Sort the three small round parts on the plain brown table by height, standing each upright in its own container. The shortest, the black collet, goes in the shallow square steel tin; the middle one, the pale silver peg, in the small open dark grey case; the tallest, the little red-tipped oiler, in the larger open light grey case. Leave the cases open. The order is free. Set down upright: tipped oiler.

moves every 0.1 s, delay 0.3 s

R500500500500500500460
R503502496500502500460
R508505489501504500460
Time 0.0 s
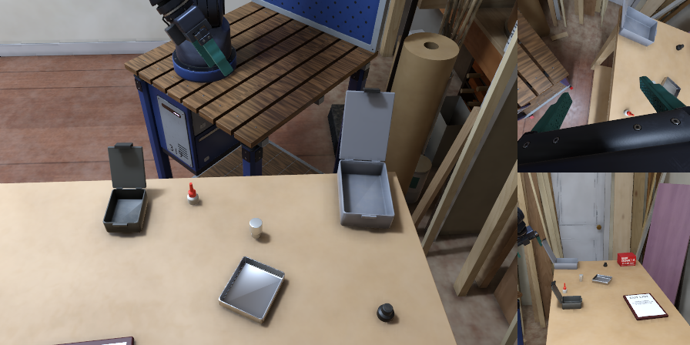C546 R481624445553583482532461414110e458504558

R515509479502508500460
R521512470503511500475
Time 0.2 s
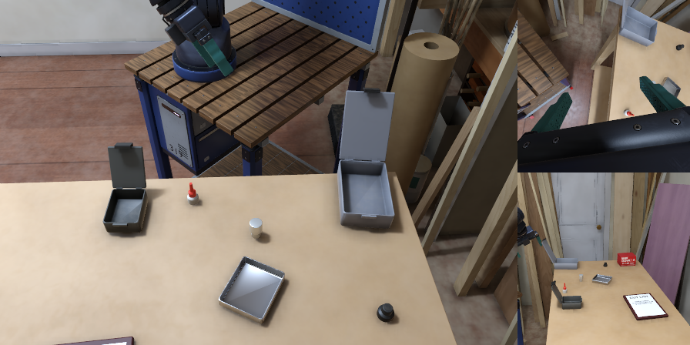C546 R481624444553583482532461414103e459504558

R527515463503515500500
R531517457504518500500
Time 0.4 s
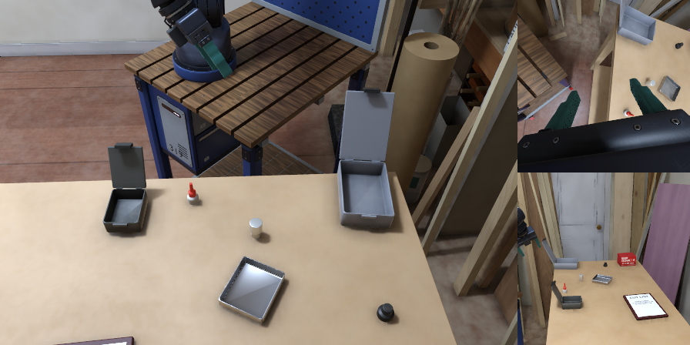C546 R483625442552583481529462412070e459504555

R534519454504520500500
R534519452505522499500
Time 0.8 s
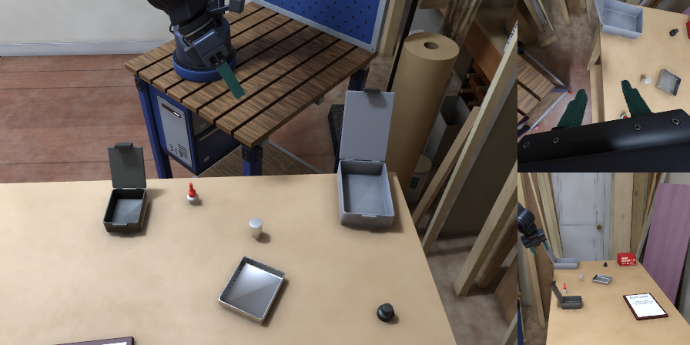C546 R493631428548584475511466407056e461505542

R532518455504522497500
R531517456504523496500
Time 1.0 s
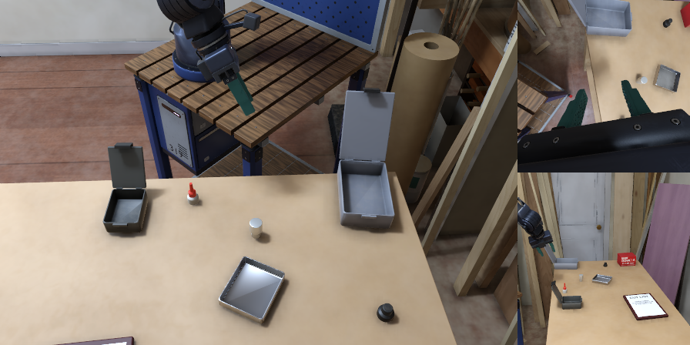C546 R498634420545585472499469405056e462506534

R531517457504523495500
R532516457503522494500
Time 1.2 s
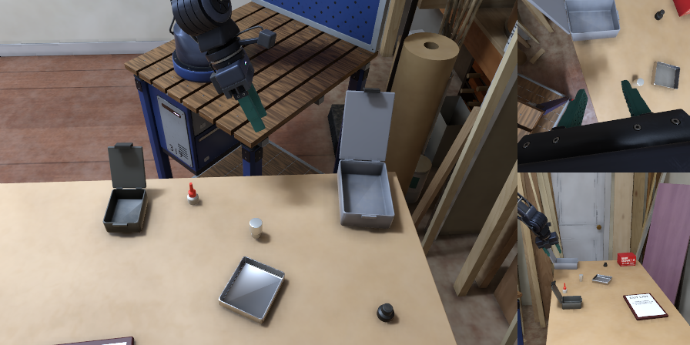C546 R504637412542585469486472405056e464508526

R532517458502521493500
R531517458502521492500e523515463
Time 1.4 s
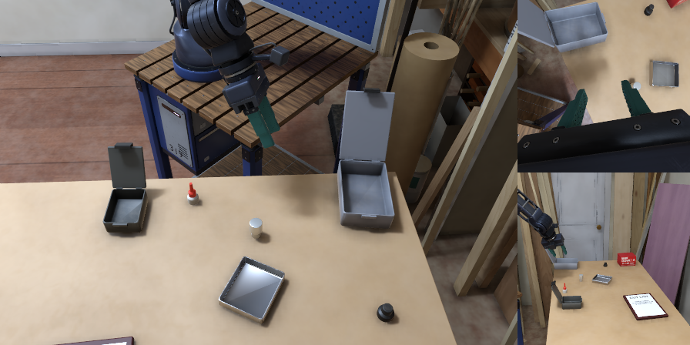C546 R509640404540585465472475407056e467510519

R530516458501521492500e523516464
R531516457500521491500
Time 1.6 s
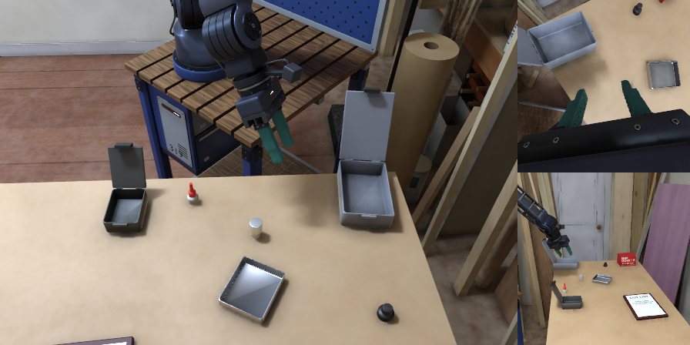C546 R514643397539584462460478411056e470512512

R531516457499521491500
R530516457499521490500
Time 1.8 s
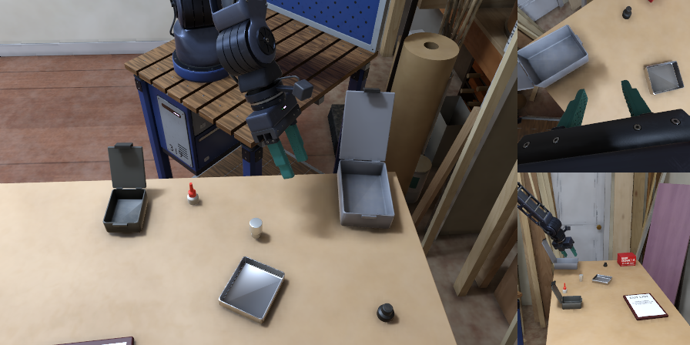C546 R519646390538583458448481417056e474515505

R528514461498519490500
R523512467497515492500
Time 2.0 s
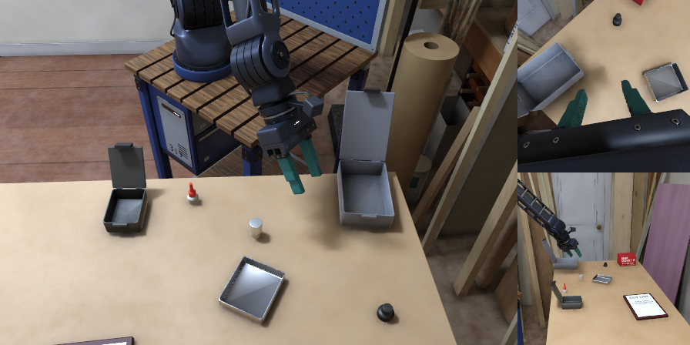C546 R525649382536581453437484424056e477518499

R519510473497512493500
R518509475497511494500
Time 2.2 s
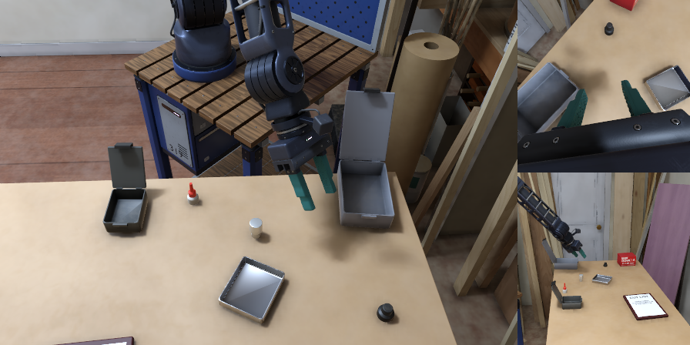C546 R530652375535578449428488432056e480522493

R517509475497511494500
R517508474497511495500e464523460
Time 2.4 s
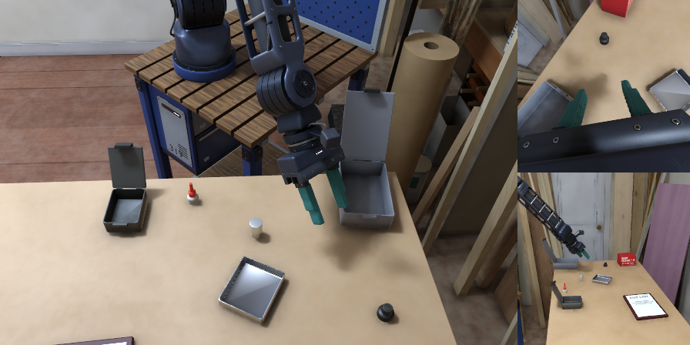C546 R533654370534576445422490438056e478524488

R517508474496511494500e470525461
R520508471496511494500e480528462
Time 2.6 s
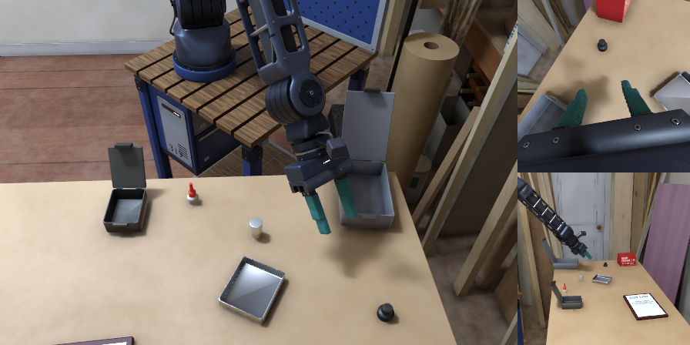C546 R536656366533574441418491443056e473528482

R523512466495513493500e485535457
R526514461494514493500e493539455
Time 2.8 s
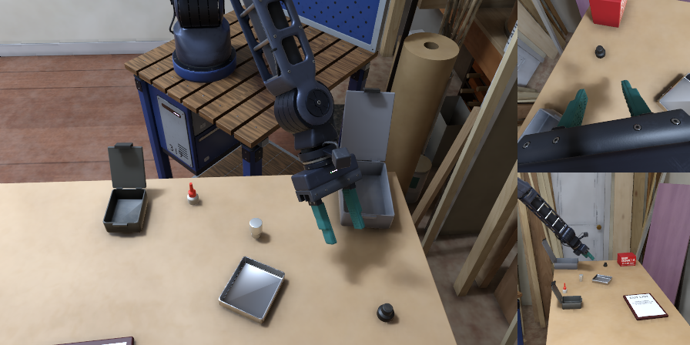C546 R539657361531572438414493449056e468532475

R526515462494514493500
R523514467494512494500
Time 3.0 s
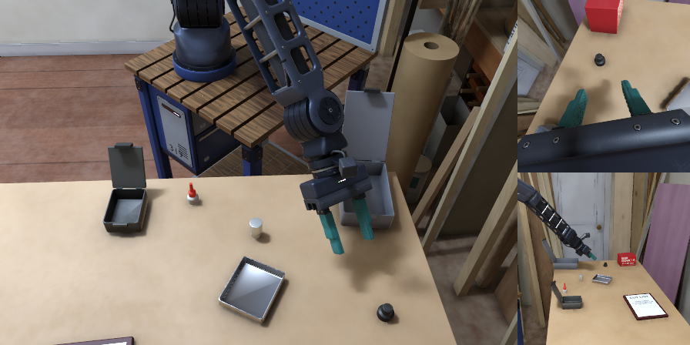C546 R542659356529569434411495455056e465537468

R517513473495509495500
R512511481497506497500
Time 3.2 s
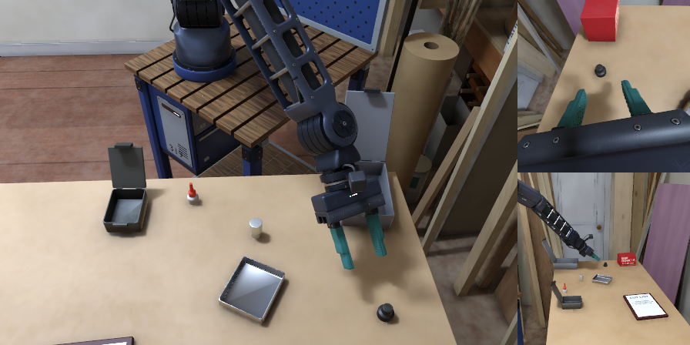C546 R547662349526566429407497463056e465544461

R506506489498504498500
R504502496
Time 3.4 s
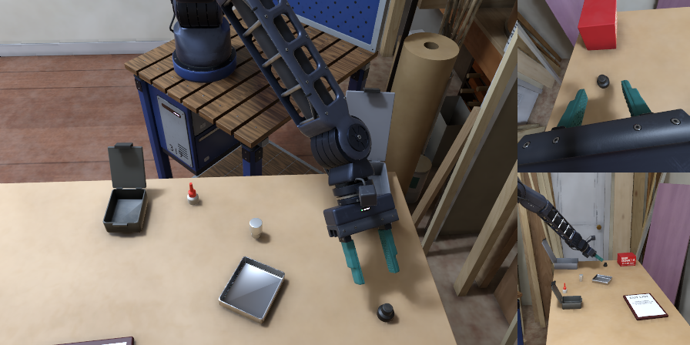C546 R550664344523563426405499469056e466549456

hold
hold
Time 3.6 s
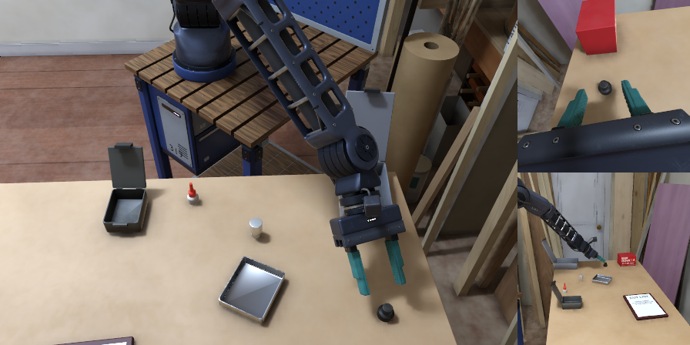C546 R552666341522561424404500472056e467552453

hold
R501508495
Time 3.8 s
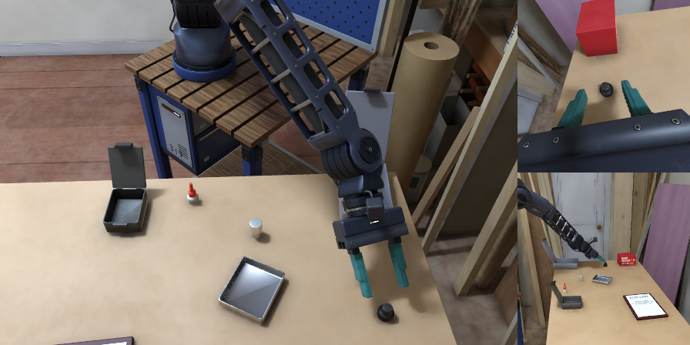C546 R552666341522561424404500473056e467552453

R503515489
R504521485
R504520485
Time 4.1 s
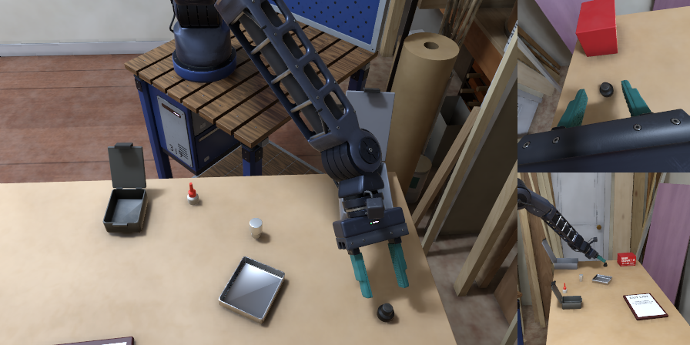C546 R552666341522561424404500473056e467553453

R504517488
R503514490
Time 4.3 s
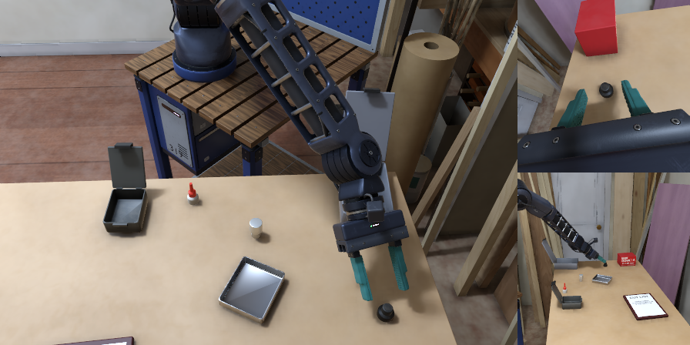C546 R552669339522561424404500473056e467556450

hold
hold
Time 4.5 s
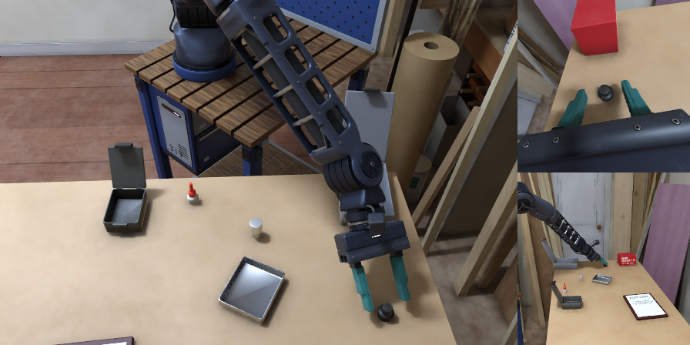C546 R553672336522561424404500473056e468559447

hold
R500500500
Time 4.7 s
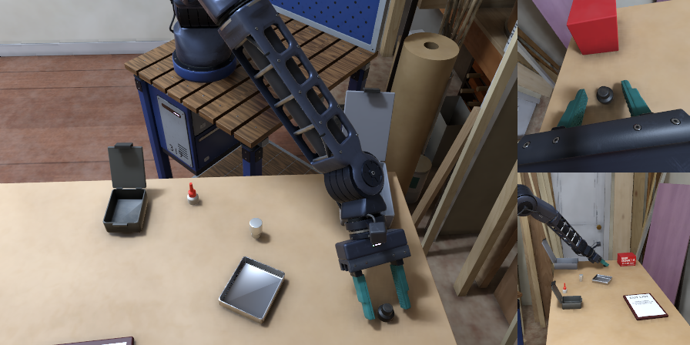C546 R553675335522561424404500473056e468561446

hold
R500500500500500500468
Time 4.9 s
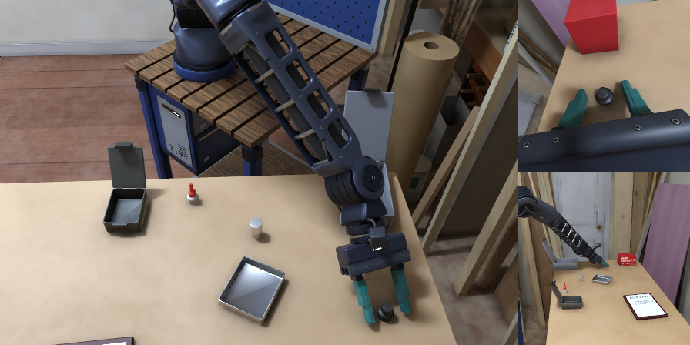C546 R553675334522561424404500473056e468561446

hold
hold
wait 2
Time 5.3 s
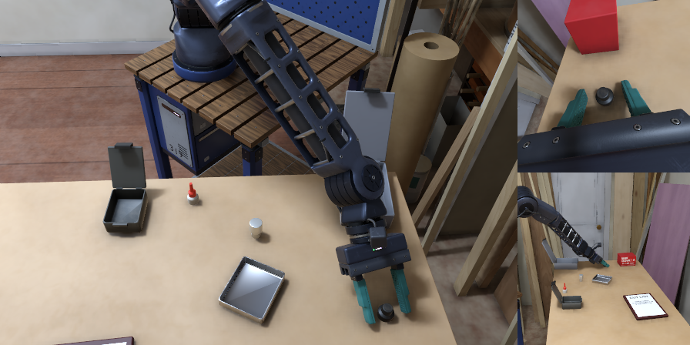C546 R553675334522561424404500473056e468561446

hold
hold
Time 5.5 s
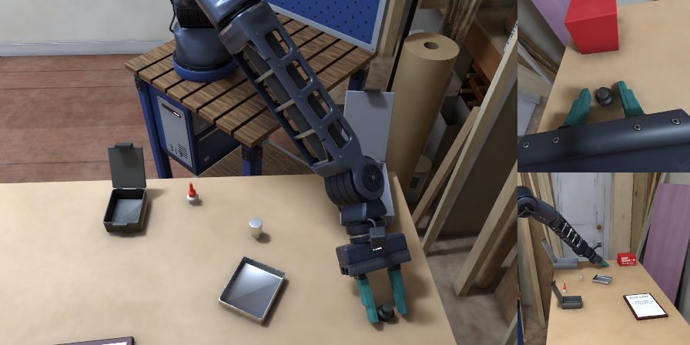C546 R553675334522561424404500473027e468561446

hold
R500490500500500500490
R497480501
R488471503500499500500
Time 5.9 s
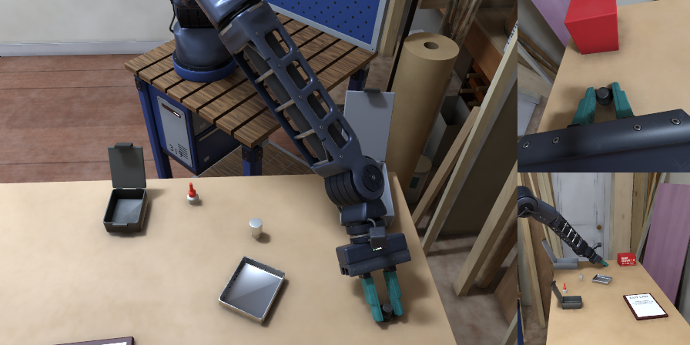C546 R553675334522561424404500473027e468561446

R475469505
R458472508500497500500
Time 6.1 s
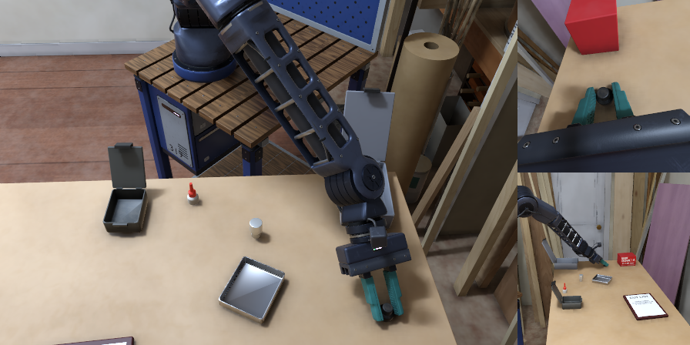C546 R553673334522561424404500473027e468560447

R446476510500496500500
R437482512500495500500
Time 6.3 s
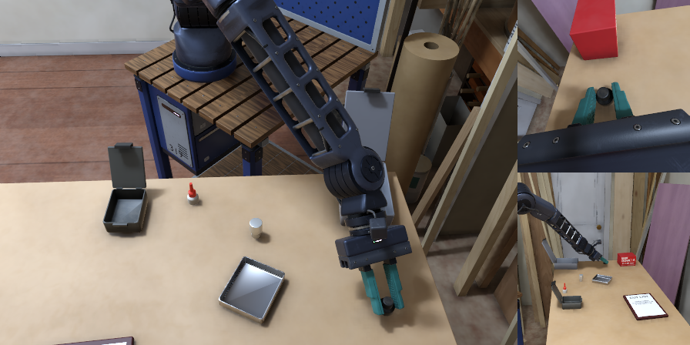C546 R550667335522561424404500472026e466556450

R434486513500495500500
R433490513501495500500
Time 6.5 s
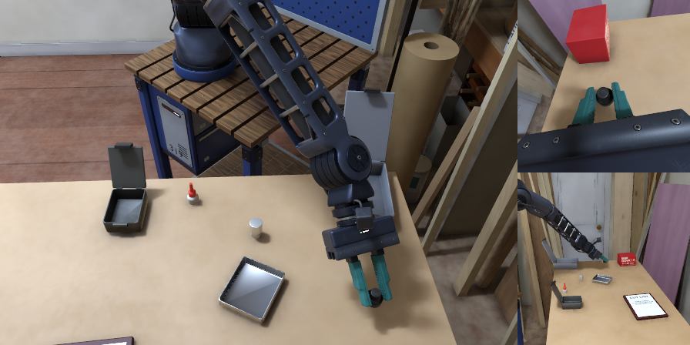C546 R542663337524561424405500470026e460551454

R433493513500495500500
R436498513500495500500
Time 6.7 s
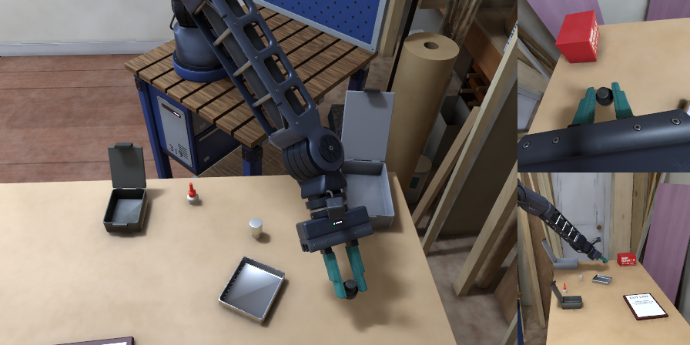C546 R531660339526561425405500467026e450547458

R440503512500496500500
R450510510500496500500
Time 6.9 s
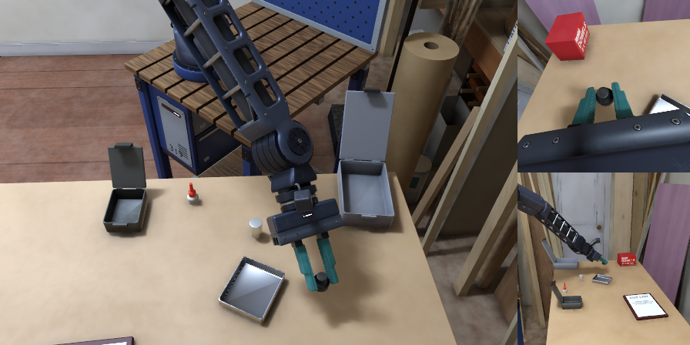C546 R519659342528561426406500465026e441545461

R460516508
R474520505500498500500
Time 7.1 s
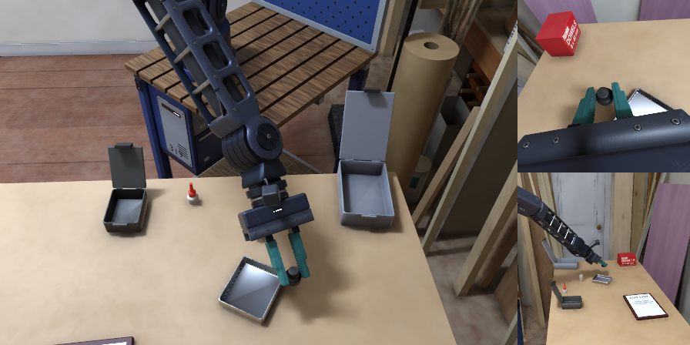C546 R508659344530561426407500462026e430545464

R485519503
R493514501
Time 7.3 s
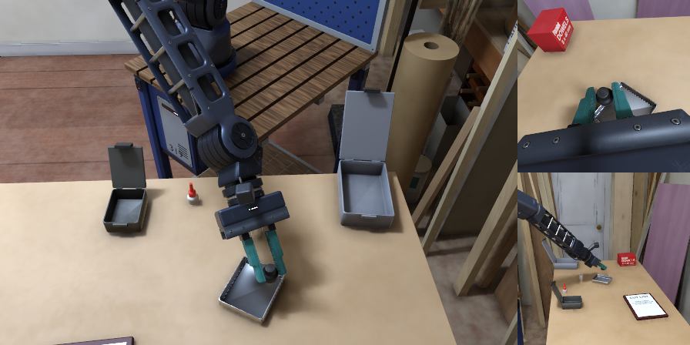C546 R501661346531561427408500460026e422547465

R498507500
hold
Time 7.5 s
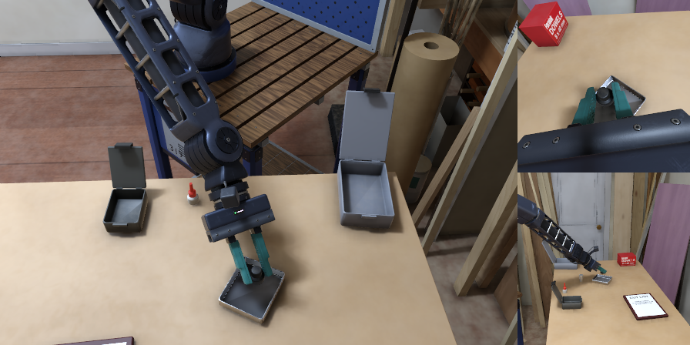C546 R498665346532561427408500460026e417550464

hold
hold
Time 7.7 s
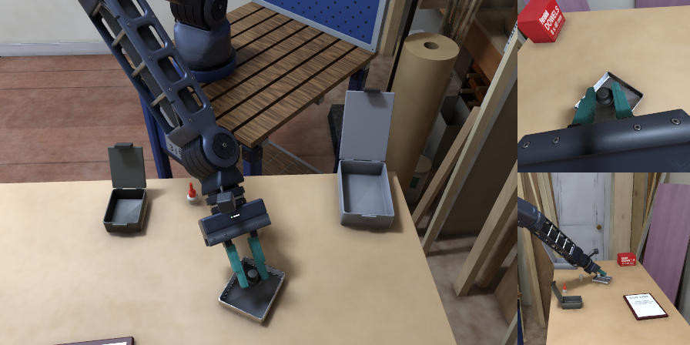C546 R497666346532561427409500460026e415552463

R499507500
R499513500
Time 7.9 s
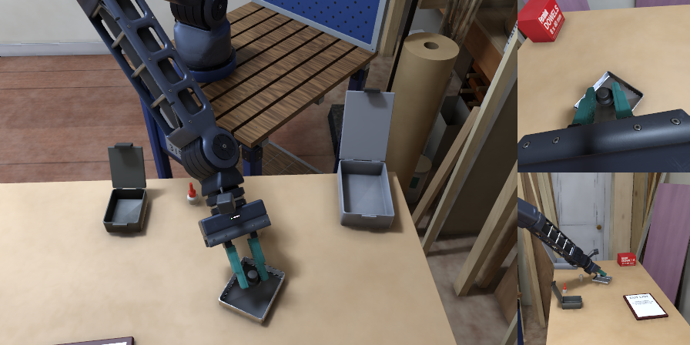C546 R497667346532561427409500460026e415552463

R499518500
R500516500
R500514501e498509493
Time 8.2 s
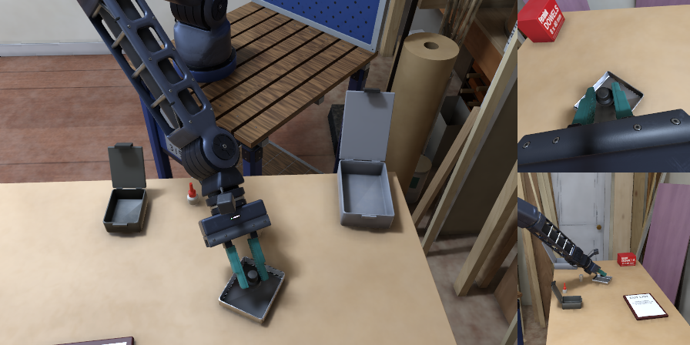C546 R497668346532561427408500460026e414553462

R500510500e499506495
R500506500
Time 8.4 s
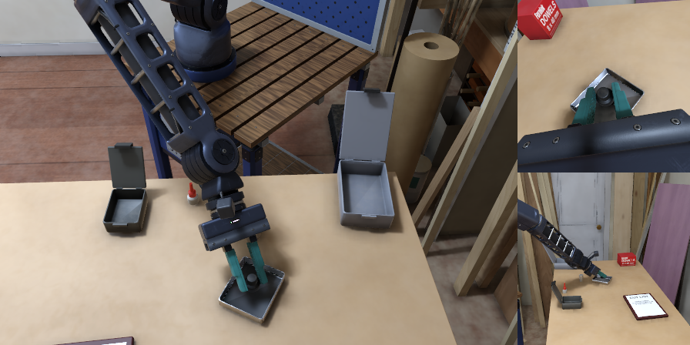C546 R497671346532561427408500460026e413556460

hold
hold
